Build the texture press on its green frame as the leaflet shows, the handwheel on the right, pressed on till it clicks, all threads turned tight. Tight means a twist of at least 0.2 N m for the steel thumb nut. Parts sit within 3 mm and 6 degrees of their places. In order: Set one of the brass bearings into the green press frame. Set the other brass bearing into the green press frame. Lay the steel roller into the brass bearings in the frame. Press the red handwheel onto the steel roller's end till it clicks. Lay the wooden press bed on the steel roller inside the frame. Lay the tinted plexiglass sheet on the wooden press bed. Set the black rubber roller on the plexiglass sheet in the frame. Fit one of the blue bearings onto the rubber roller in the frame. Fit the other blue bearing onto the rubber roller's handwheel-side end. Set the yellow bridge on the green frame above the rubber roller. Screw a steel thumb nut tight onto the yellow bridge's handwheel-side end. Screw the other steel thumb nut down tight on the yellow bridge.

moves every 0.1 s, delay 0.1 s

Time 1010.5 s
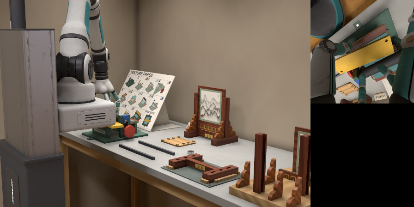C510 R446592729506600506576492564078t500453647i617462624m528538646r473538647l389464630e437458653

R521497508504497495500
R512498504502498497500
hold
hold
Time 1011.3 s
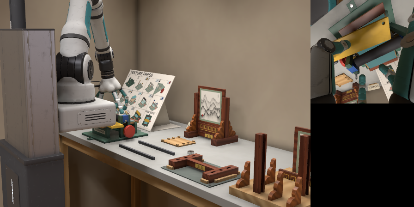C510 R454591733513599512572483567096t500440648i616462626m532544647r468544648l393465633e439458653

Rt500492501i486504511m510514499r490514499l512504508
Rt500493501i486505510m510514498r490514498l511504507
Rt500492500i487504509m510514497r490514497l510503506
Rt500492500i488504507m510514496r490513496l508502504
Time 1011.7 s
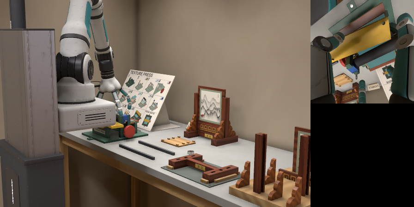C510 R454591733513599512572483567133t500428649i599468640m545561646r456561647l408470643e438457653

Rt500492500i493502503m509513496r492511497
Rt500493500i497501501m507510496r494508498
Rt500493499i496501501m506508497r496506498
Rt500493498m505507497r496506498
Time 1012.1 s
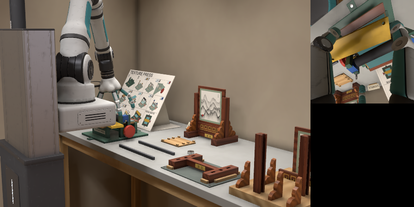C510 R454591733513599512572483567158t500418648i590471645m555576642r446573643l414472646e438457653

Rm504506498r496505498
Rm504505497r497505498
Rm504505497r497505498
Rm503505497r497504498
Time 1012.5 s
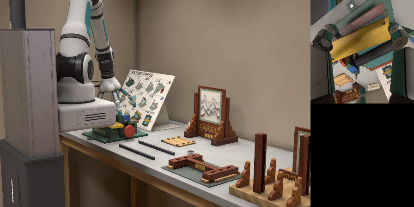C510 R454591733513599512572483567158t500412647i586472646m560583639r442580641l414472646e439457653

Rm503504498r497504498
hold
R500500499r498502499
R500507499
R500515498
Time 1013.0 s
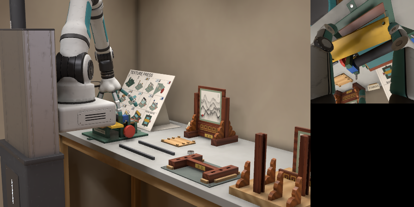C510 R454591733513599512572483567158t500412646i586472646m564588636r438585639l414472646e439458653

R500518498
R500517498501501500500
R500513499
R500509498
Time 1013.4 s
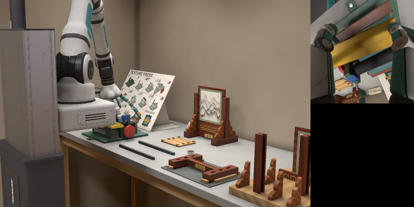C510 R454599732513598512573483566158t500412646i586472646m564588636r438585638l414472646e439460658

R500504499
Rl501501501
Ri498501501l502501501
Rl503501502
Ri497502501
R495501498500497499500i496502502l504502502
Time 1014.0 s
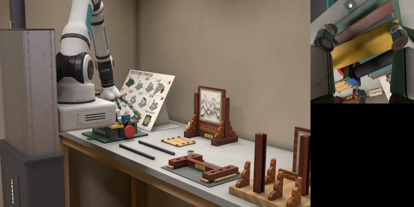C510 R454601733513599512573483567158t500412646i586472646m564588636r438585638l413472646e439461659

R490501497500495499500l505502502
R487501496500494500500
R486502496500494500500
R486502496500494499500i501495499l500497499
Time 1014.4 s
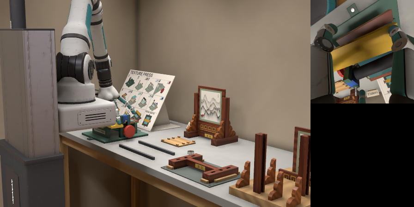C510 R451600732512599513569483570158t500412646i585476647m564588636r438585638l414475647e438461659

R487502496500494499500i502492498l501494499
R491502496i503489496l501492498
Ri503490496l503492499
Ri501497499l504495500
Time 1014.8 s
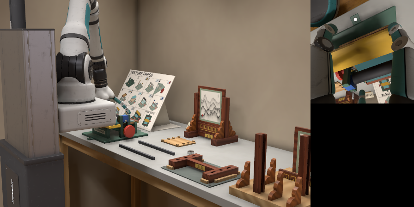C510 R446601731511598513563483575158t500412646i586469646m564588636r438585638l413470646e436460658

Ri499504501l504502502
Ri498507503l504508504
R500498499l502513504
R500490499i499503501l502513503
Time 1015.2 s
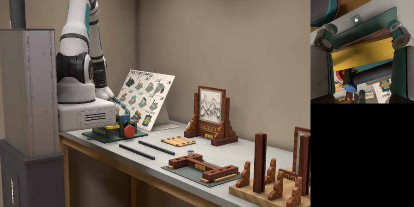C510 R446601731512598513563482576158t500412646i587469645m564588636r438585638l415469646e436460658

R500482499501502499500l501511502
R498482497503507497500l500502500
R496488495504513495500l499494499
R495493493506516493500l499491498
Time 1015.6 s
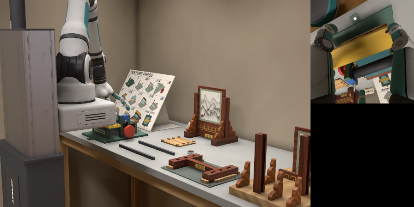C510 R446596731514598514566480572158t500412647i585472646m564588636r438585638l416482649e435458654

R496496493507517492500
R496497494507516493500l499496499
R497497495506514494500
R498497496504509496500
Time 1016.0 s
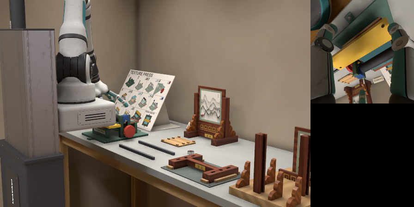C510 R444594729528594518578467553158t500412647i586472646m564588636r438585638l415473647e431457652

hold
hold
hold
hold
hold
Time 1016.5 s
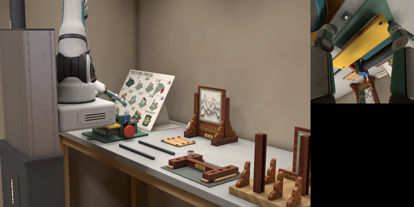C510 R444593728533593519581462545158t500412647i586472646m564588636r438585638l415472647e430457651

R500500499
hold
R500500499
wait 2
Rt500493498i506498497m497496503r503496503l494498497
Rt500498499i514496492m491487509r508489507l488496493
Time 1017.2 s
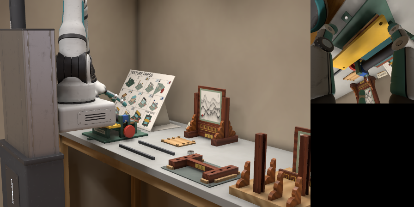C510 R444593728533593519581462545158t500412646i586472646m564588636r438585639l414472647e430457652

Rt500506502i515495492m490487508r510487508l486496492
Rt500507503i515495491m490487508r510487507l487496492
Rt500507502i513496491m490487506r510486506l487496491
Rt500504501i509497492m490486505r510486505l489496491
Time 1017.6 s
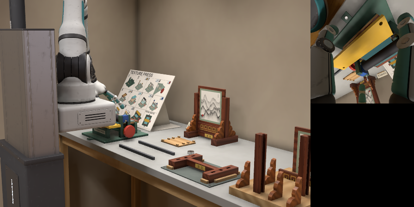C510 R444593728533593519581462545158t500415648i603466637m553573646r449571647l399467638e430457652

Ri507498494m490486505r510486504l491497492
Rt500503500i504499496m490486503r509488502
Rt500504500m491488502r506491501
Rt500506501r505494500
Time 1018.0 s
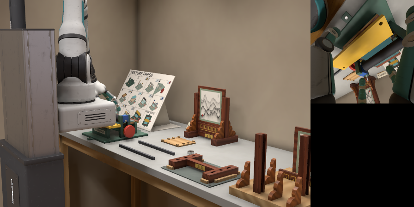C510 R444593728533593519581462545129t500420649i611464630m541556651r460554652l389464630e430457652

Rt500508501m495494500r504495500
Rt500508500m497495499r504495499
Rt500508500m497496499r503496499
Rt500509499m497496499r503496499
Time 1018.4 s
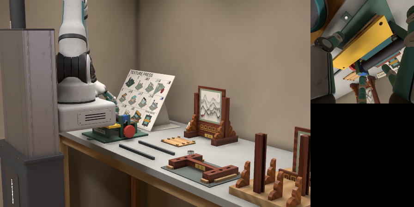C510 R444593728533593519581462545108t500430649i611464629m534547651r466547651l389464630e430457652

Rt500510498m497496498r503496498
Rt500510497m497496498r503496498
Rt500506498m497496498r503496498
Rm497496498r503496498
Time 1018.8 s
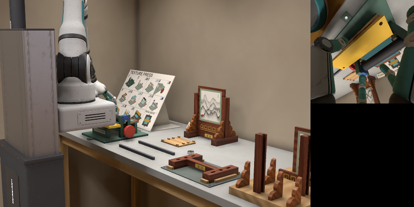C510 R444593728533593519581462545093t500441647i611464629m531543649r469542649l389464630e430457652

Rm497496498r503496498
hold
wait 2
R501505499497497504500
R501510499495495508500
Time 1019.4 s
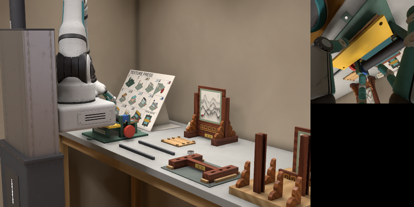C510 R444594728532593518581463546085t500443646i611464629m528538647r472538647l389464630e430457652

R502513500494494509500
R501513500494493509500
R501513500495494508500
R501512499497496505500
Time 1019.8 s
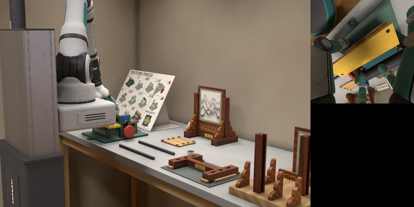C510 R444600728518598512580478556085t500443646i611464629m528538647r472538647l389464630e433459655

R501511499498498503500
R500510499499499502500
R500505499499500502500
R499500497498500503500
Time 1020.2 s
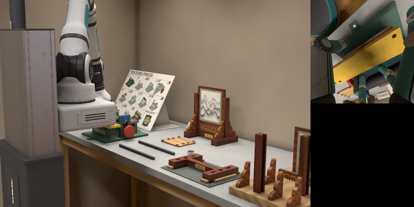C510 R444605728514599510579483559085t500443646i611464629m528538647r472538647l389464630e434461660

R498498497498500503500
R498498498498500503500
R499498497498500503500m500499500
R499498497497500503500m500498499
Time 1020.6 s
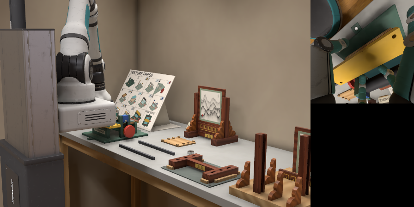C510 R443604727509599507580489559086t500443646i611464629m528539647r472538647l389464630e435462660

R498498497497500503500
R498498497498500503500m499497499
Rm499498500
R500498499500500501500m499499500r499499499
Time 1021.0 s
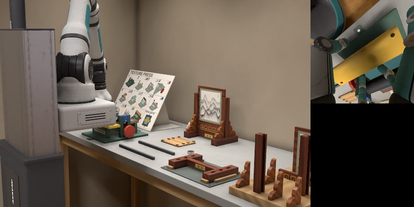C510 R442604727505600503580494559085t500443646i611464629m528537646r473538647l389464630e436462660

R500499499m499500501
Rm499501501
Rt500512500m494493501r506493501
Rt500519501m494492500r505493501
